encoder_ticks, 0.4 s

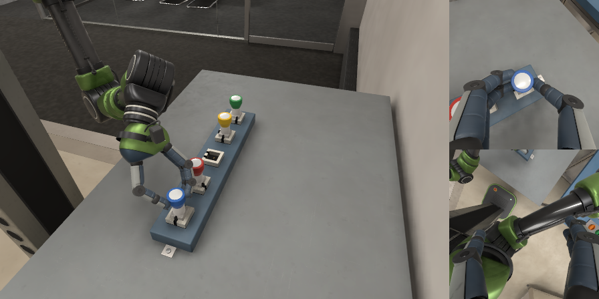R joints 27 95 126 -18 106 13, 219 -249 1426, 11 -1 -99, 61 -79 7, 126, tips 0 -75 146, 12 74 147, -12 74 147. L joints -26 12 117 43 -90 84, 538 -96 957, 58 -34 -74, -52 -85 -1, 25, tips 0 20 144, 12 -23 147, -12 -22 146. Torso joints 559. Base. Camera 752 -384 1376, -26 70 -66, 94 33 -3
2357,3130,3485,1842,3255,2195,126,0,-75,146,12,74,147,-12,74,147,1750,2181,3377,2536,1023,3003,25,0,20,144,12,-23,147,-12,-22,146,559,0,0,2048

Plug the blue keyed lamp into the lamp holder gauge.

2357,3128,3486,1841,3256,2195,126,0,-75,146,12,74,147,-12,74,147,1750,2179,3376,2537,1025,2999,37,0,28,144,12,-30,146,-12,-30,146,559,0,0,2048
